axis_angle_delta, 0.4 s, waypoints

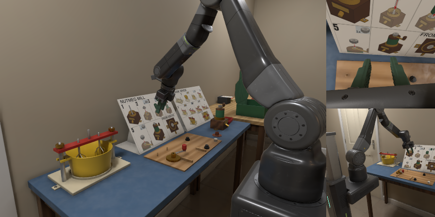R 652 -194 216, 44 -12 -89, 13 -97 19, 34. Base. Camera 33 582 434, 60 -77 -21, -79 -61 0

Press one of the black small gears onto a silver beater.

position: -4.8 -12.6 -3.9; rotation: 0.29 -0.02 -0.96 6.9
